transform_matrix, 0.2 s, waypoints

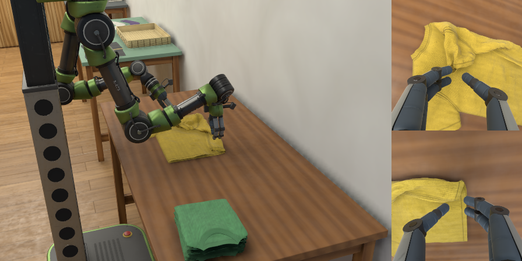R 516 -154 86, 0 0 -100, -1 -100 0, 27, tips 0 -23 146, 12 21 147, -12 21 146. L 412 120 91, 50 0 -87, 14 -99 9, 18, tips 0 18 145, 12 -17 146, -12 -17 146. Base. Camera -49 -1675 876, 27 86 -43, 95 -31 -3
right matrix: 1.000 -0.010 0.000 0.516 -0.010 -1.000 0.000 -0.154 0.000 0.000 -1.000 0.086; gripper: 0.027; thumb: 0.000 -0.023 0.146; index: 0.012 0.021 0.147; middle: -0.012 0.021 0.146
left matrix: 0.854 0.143 0.500 0.412 0.167 -0.986 -0.003 0.120 0.493 0.086 -0.866 0.091; gripper: 0.018; thumb: 0.000 0.018 0.145; index: 0.012 -0.017 0.146; middle: -0.012 -0.017 0.146
base: 0.000 0.000 0.000

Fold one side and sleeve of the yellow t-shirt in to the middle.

right matrix: 1.000 -0.010 0.000 0.517 -0.010 -1.000 0.000 -0.149 0.000 0.000 -1.000 0.085; index: 0.012 0.022 0.146; middle: -0.012 0.022 0.146
left matrix: 0.871 0.137 0.472 0.420 0.157 -0.988 -0.003 0.120 0.466 0.077 -0.882 0.091; gripper: 0.039; thumb: 0.000 0.032 0.145; index: 0.012 -0.032 0.146; middle: -0.012 -0.032 0.146
